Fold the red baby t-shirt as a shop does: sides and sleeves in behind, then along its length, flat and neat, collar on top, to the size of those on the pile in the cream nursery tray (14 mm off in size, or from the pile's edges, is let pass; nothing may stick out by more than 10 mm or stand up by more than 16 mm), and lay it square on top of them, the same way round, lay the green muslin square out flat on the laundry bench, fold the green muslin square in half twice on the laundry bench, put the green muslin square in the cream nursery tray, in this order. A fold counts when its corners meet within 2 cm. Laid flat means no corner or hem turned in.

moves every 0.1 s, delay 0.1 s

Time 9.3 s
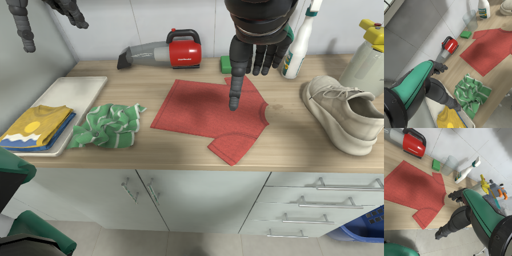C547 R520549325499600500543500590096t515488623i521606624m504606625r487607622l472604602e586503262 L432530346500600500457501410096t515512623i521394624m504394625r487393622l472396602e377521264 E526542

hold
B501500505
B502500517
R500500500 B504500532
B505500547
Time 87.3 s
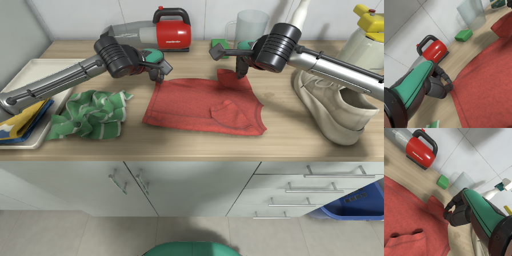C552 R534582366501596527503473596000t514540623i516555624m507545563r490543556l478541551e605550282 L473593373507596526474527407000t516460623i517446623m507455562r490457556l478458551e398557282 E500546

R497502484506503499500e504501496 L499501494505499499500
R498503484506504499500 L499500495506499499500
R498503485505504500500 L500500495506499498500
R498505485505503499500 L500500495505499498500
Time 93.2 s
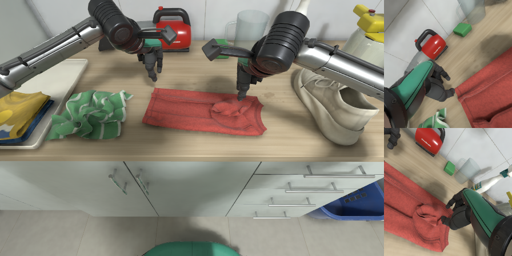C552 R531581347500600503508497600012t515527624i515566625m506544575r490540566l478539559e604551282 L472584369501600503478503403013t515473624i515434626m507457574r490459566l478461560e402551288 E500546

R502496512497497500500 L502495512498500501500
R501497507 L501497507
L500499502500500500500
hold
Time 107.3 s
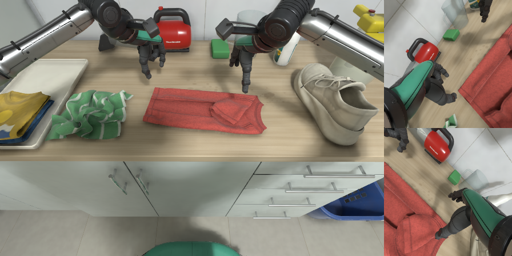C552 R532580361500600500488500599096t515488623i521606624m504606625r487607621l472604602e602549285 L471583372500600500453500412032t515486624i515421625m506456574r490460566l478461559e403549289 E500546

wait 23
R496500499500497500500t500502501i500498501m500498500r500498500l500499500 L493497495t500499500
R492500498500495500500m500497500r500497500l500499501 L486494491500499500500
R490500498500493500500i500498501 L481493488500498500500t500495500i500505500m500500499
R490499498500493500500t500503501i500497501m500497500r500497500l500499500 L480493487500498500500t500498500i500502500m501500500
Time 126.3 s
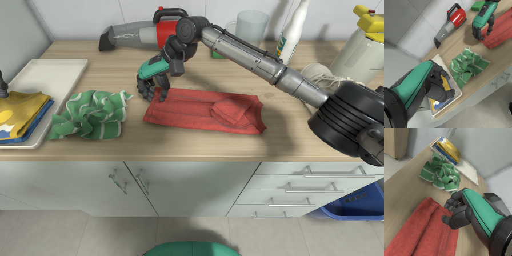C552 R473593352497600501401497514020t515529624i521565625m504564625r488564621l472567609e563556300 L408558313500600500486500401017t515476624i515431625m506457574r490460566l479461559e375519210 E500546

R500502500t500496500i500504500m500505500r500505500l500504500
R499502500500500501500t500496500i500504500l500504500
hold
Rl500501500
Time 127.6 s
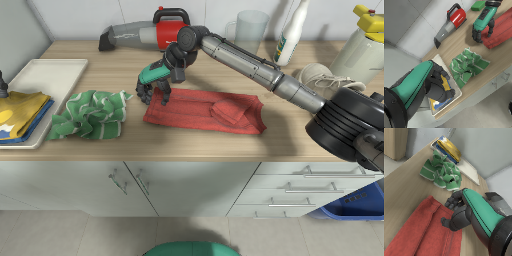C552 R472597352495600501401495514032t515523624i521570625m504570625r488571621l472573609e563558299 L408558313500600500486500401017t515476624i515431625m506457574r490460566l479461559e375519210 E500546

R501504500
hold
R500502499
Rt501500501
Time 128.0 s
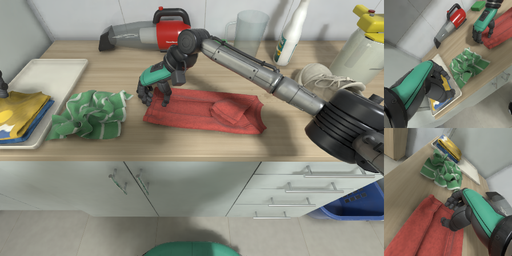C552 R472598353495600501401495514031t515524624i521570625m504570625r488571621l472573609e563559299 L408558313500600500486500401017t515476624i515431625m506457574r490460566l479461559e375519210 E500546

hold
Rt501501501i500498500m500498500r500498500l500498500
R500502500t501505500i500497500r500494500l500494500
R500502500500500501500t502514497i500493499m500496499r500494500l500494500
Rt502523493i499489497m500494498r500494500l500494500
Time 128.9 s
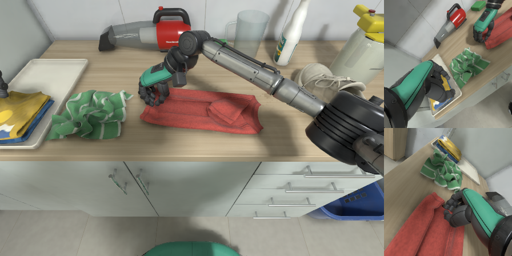C552 R472599352493600501401493514001t516544619i520559623m504561623r488562621l472564609e564560298 L408558313500600500486500401017t515476624i515431625m506457574r490460566l479461559e375519210 E500546

Rt501507498m500497500r500497500
Rt501508498i500493498m500497500r500497500l501497500
Ri500493498m500497500r500497500
Rt500505498i500493498r500497500l500497500
Rt500501500i500495499r500497500l500497500
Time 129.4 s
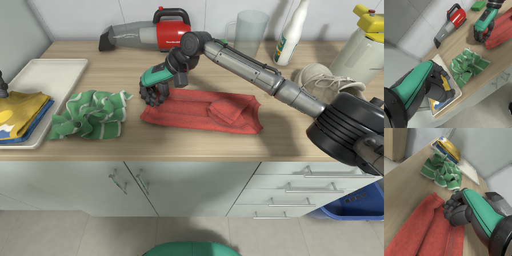C552 R472599353492600501401492514000t517545620i521559624m504559624r488558621l473560609e564560298 L408558313500600500486500401017t515476624i515431625m506457574r490460566l479461559e375519210 E500546

Rt499498501i500496499m500499500
Rt499496502i500498500
Rt499495502i500499500m500501501l500499500
Rt499495502r500499500
Rl500499500
Rt500496501i500501500r500499500
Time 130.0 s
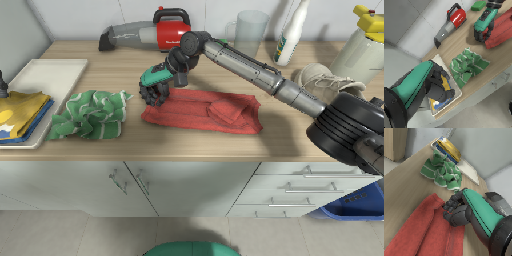C552 R472599353492600501401492514003t515539623i521558625m504558625r488555622l472557609e564560298 L408558313500600500486500401017t515476624i515431625m506457574r490460566l479461559e375519210 E500546

Rt500500501i500499500m500499500
Rt500502500i500498500
Rt501507498i500495499m500498499
R500502499t501514494i499491497m500495498r500498500l500499500
Rt502517493i499490496m500494498
R500501500
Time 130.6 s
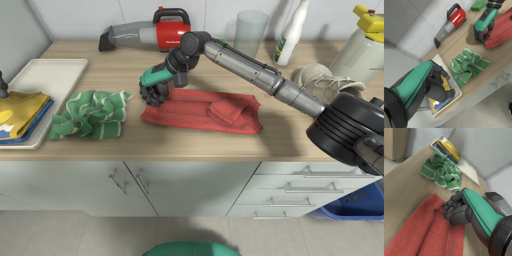C552 R472599352492600501401492514000t515542622i521556625m504556624r488554622l472556609e564560298 L408558313500600500486500401017t515476624i515431625m506457574r490460566l479461559e375519210 E500546

Rl500499500
Rt502516493i500489496r500499500l500499500
hold
Rl500499500
hold
Rm500496498
Rt502516493
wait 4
R500499500
R500497500
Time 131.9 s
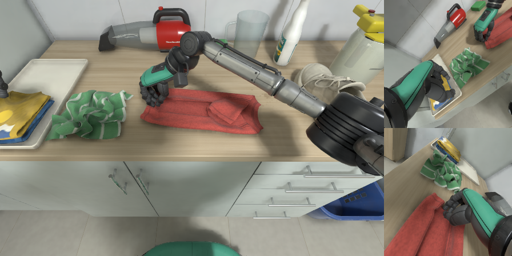C552 R472599352492600501401492514000t516542622i521557625m504555624r488552622l472554609e564560298 L408558313500600500486500401017t515476624i515431625m506457574r490460566l479461559e375519210 E500546

R500495500
R500494500
R501493499
R501492499r500499500
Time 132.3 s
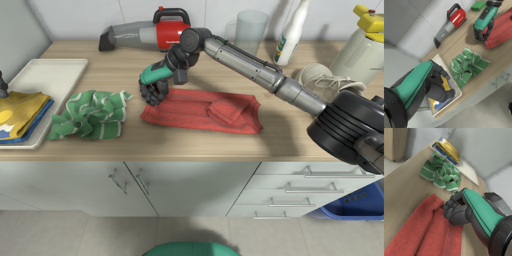C552 R472597352492600501401492514000t516543622i521557625m504554623r488552622l472554609e564559298 L408558313500600500486500401017t515476624i515431625m506457574r490460566l479461559e375519210 E500546

R501491500
R502491500
R502491500
R502491500
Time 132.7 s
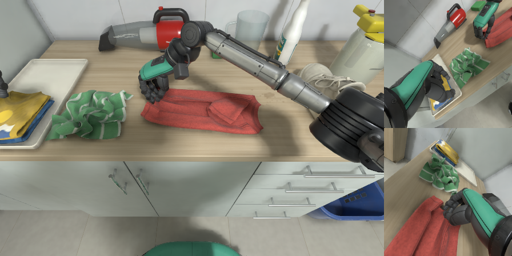C552 R473593352492600501401492514000t516543622i522557625m504554623r488551622l472554609e565558299 L408558313500600500486500401017t515476624i515431625m506457574r490460566l479461559e375519210 E500546

R502492500
R502494499
R501496499
hold
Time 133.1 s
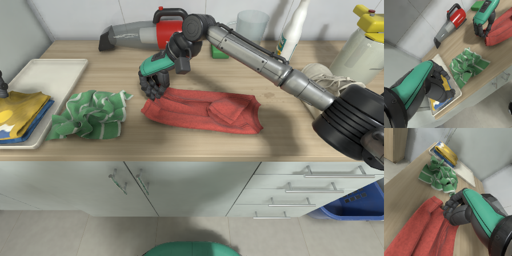C552 R473590352492600501401492514000t516543622i522557625m504554623r488551622l472554609e566557299 L408558313500600500486500401017t515476624i515431625m506457574r490460566l479461559e375519210 E500546

R500500500
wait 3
R502496499
R504493499500500501500
R505491500
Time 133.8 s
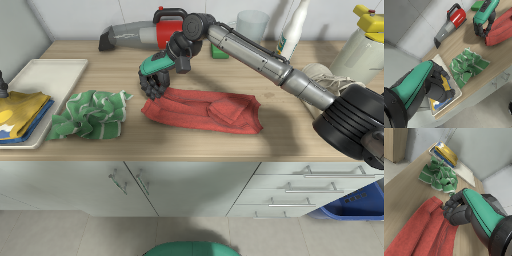C552 R474589352492600501401492514000t516543622i522557625m504554623r488551622l472554609e566557299 L408558313500600500486500401017t515476624i515431625m506457574r490460566l479461559e375519210 E500546

R506491499
R507490499
R508490499
R509489499500500501500
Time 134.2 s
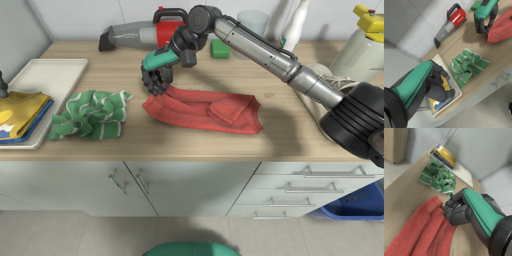C552 R476586352491600501401491514000t516543622i522557625m504554623r488551622l472554609e569556299 L408558313500600500486500401017t515476624i515431625m506457574r490460566l479461559e375519210 E500546

R510489498e511495499
R511489498
R511489499500500501500
R512490498
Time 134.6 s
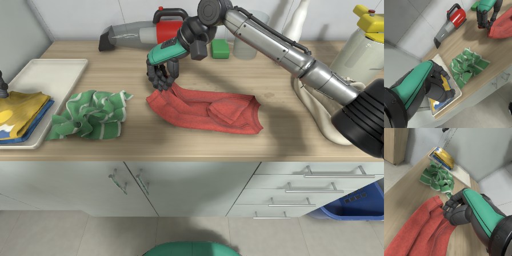C552 R481581351490600501401490514000t516543622i522557625m504554623r488551622l472554609e573554299 L408558313500600500486500401017t515476624i515431625m506457574r490460566l479461559e375519210 E500546

R514491498500500501500
R516490498500500502500
R517490497500500502500
R517490497500500502500
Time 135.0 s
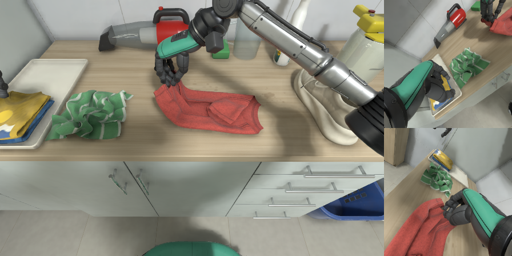C552 R487577350488599502402488514000t516543622i522557625m504554623r488551622l472554609e578554297 L408558313500600500486500401017t515476624i515431625m506457574r490460566l479461559e375519210 E500546

R518490498500500502500
R519492497500500502500
R519494497500500502500
R519497497500500502500
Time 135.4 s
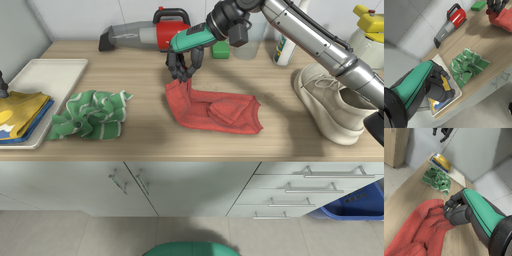C552 R494572349485599502402485514000t516543622i522557625m504554623r488551622l472554609e585554294 L408558313500600500486500401017t515476624i515431625m506457574r490460566l479461559e375519210 E500546

R518498497500500502500
R517500498500500502500
R517500498500500502500
R516500497500499502500
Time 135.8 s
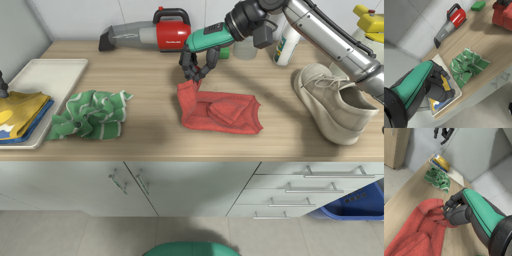C552 R502572348482598503403481514000t516543622i522557625m504554623r488551622l472554609e591555290 L408558313500600500486500401017t515476624i515431625m506457574r490460566l479461559e375519210 E500546

R516500498500499502500e513499492
R515500498500500502500
R513501498
R512501498500500501500
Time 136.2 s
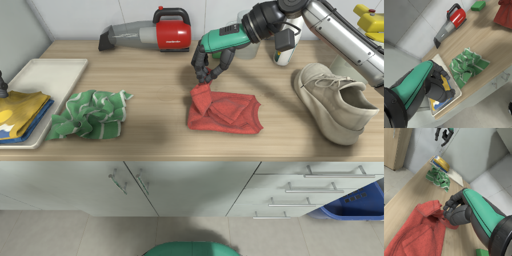C552 R509572347478598503403478513000t516543622i522557625m504554623r488551622l472554609e597555286 L408557313500600500486500401017t515476624i515431625m506457574r490460566l479461559e375519210 E500546

R512501498500500501500
R511501498500500501500
R509500499500500501500
R505500499
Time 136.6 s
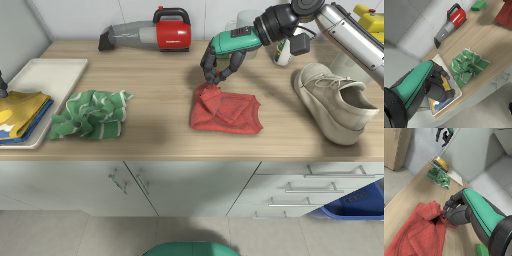C552 R514572346477597503404477513000t516543622i522557625m504554623r488551622l472554609e600556283 L408557313500600500486500401017t515476624i515431625m506457574r490460566l479461559e375519210 E500546

hold
hold
hold
hold
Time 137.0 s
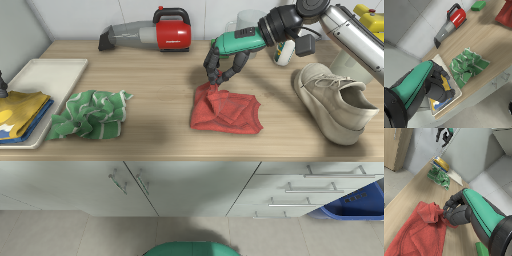C552 R515572346476597503404476513000t516543622i522557625m504554623r488551622l472554609e601556283 L408557313500600500486500401017t515476624i515431625m506457574r490460566l479461559e375519210 E500546

hold
hold
hold
hold
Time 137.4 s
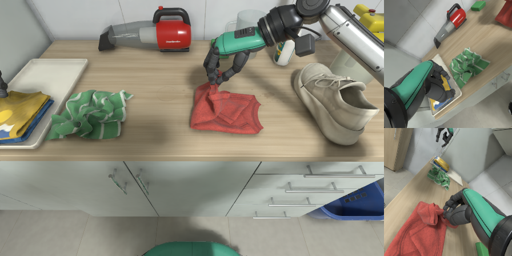C552 R515572346476597503404476513000t516543622i522557625m504554623r488551622l472554609e601556283 L408557313500600500486500401017t515476624i515431625m506457574r490460566l479461559e375519210 E500546

hold
hold
R495499501
R489498502500500499500
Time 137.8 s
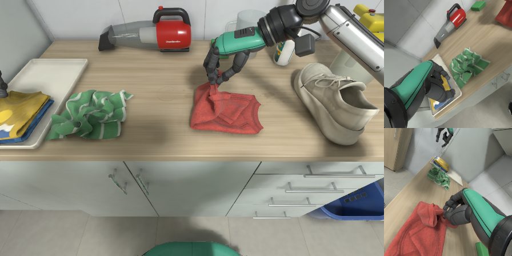C552 R515572346476597503404476513000t516543622i522557625m504554623r488551622l472554609e601556283 L408557313500600500486500401017t515476624i515431625m506457574r490460566l479461559e375519210 E500546

R486498502500500498500
R485498502500500498500
R483498502500500498500
R482499502500500497500
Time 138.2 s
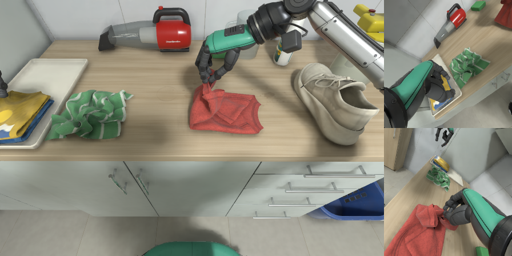C552 R510571347478598503403478513000t516543622i522557625m504554623r488551622l472554609e597556286 L408557313500600500486500401017t515476624i515431625m506457574r490460566l479461559e375519210 E500546

R481499503500500497500
R480499503500500497500
R479499503500500497500
R478500503500501497500
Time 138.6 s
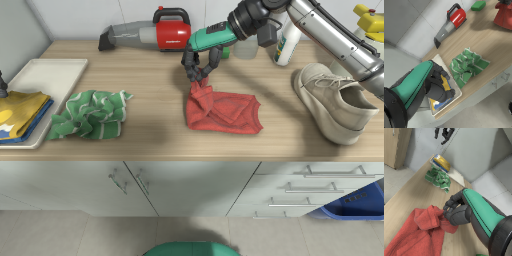C552 R501571348483599502402483513000t516543622i522557625m504554623r488551622l472554609e590554291 L408557313500600500486500401017t515476624i515431625m506457574r490460566l479461559e375519210 E500546

R477503503500500498500
R477506503500500498500
R477510503500500497500e482496508
R477512503500500497500
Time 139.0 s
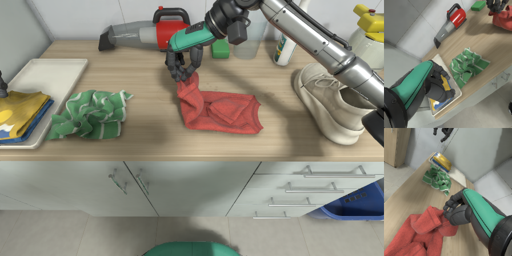C552 R492573350487599502402487514000t516543622i522557625m504554623r488551622l472554609e582553296 L408557313500600500486500401017t515476624i515431625m506457574r490460566l479461559e375519210 E500546

R479512503500500498500
R481514502500500498500
R482514502500501498500
R484514502
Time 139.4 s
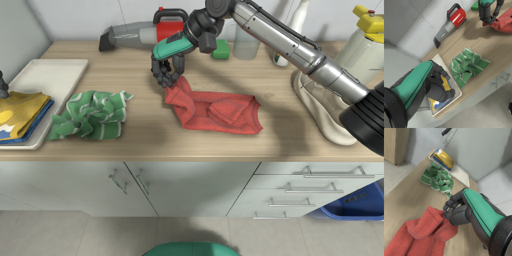C552 R482579351491600501401491513000t516543622i522557625m504554623r488551622l472554609e574553299 L408558313500600500486500401017t515476624i515431625m506457574r490460566l479461559e375519210 E500546

R485515502500500499500
R487515502
R489514501501500499500
R491514501501500498500
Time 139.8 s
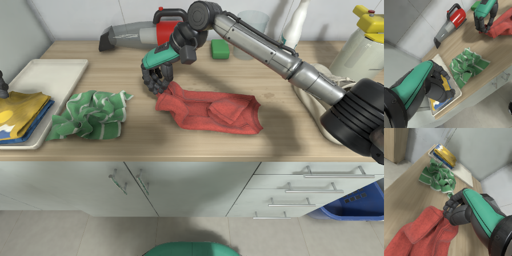C552 R476586352493600501401493514000t516543622i522557625m504554623r488551622l472554609e567555300 L408558313500600500486500401017t515476624i515431625m506457574r490460566l479461559e375519210 E500546

R493512501
R495510500
R497509500
R497509500
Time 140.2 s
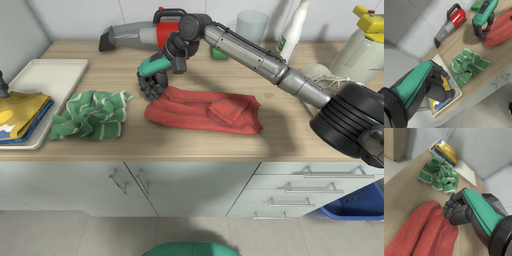C552 R473591352495600501401495514000t516543622i522557625m504554623r488551622l472554609e564556299 L408558313500600500486500401017t515476624i515431625m506457574r490460566l479461559e375519210 E500546

R497508500
R498507500
R499505500
R500504500
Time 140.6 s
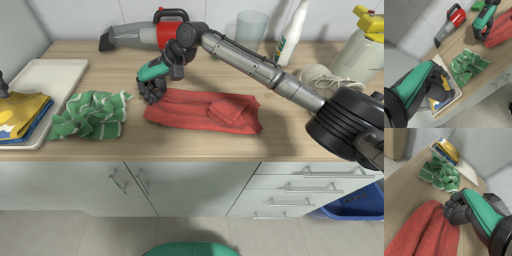C552 R471595352495600501401495514000t516543622i522557625m504554623r488551622l472554609e563558299 L408558313500600500486500401017t515476624i515431625m506457574r490460566l479461559e375519210 E500546

hold
hold
R500500500
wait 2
R500501500
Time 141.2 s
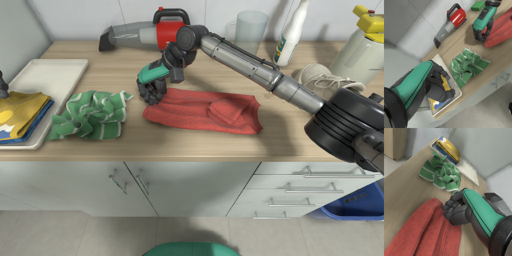C552 R471596352495600501401495514000t516543622i522557625m504554623r488551622l472554609e563558299 L408558313500600500486500401017t515476624i515431625m506457574r490460566l479461559e375519210 E500546

R500503500
R500504500
R500503500
Rt501510496i499491497m500498500r500502500l500501500
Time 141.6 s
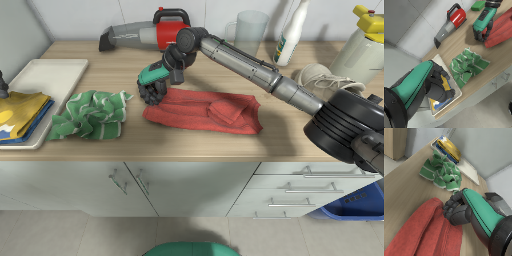C552 R471597353495600501401495514000t516543622i522557625m504554623r488551622l472554609e563559299 L408558313500600500486500401017t515476624i515431625m506457574r490460566l479461559e375519210 E500546

R498501500t500499500i499497499m500503501r500506500l500505500
Rt499492502i499502500m500505502r500508500l500507500
R498500500t499490502m500506501r500507500l500507500
R498499500t499488502i500506500m500506501r500506500l500506500
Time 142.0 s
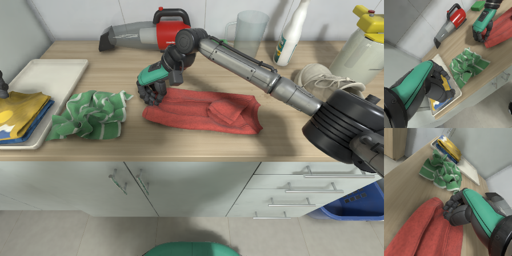C552 R471598353495600501401495514002t515540623i521557625m504557625r488557622l472559609e562559299 L408558313500600500486500401017t515476624i515431625m506457574r490460566l479461559e375519210 E500546

R497499500t500492501i500503500m500503500r500503500
Rt500495500i500505500m500504500r500505500l500505500
R498500500t500498500r500503500
R498500500t500497500i500505500m500505500r500505500l501505500
